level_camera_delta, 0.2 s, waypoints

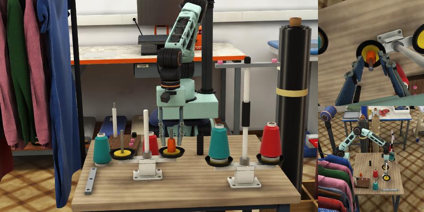R 31 522 1502, 0 100 -1, -100 0 -2, 42. Base. Camera 656, -1 26 97, 100 2 0

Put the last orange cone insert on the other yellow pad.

R500479500 B500500500
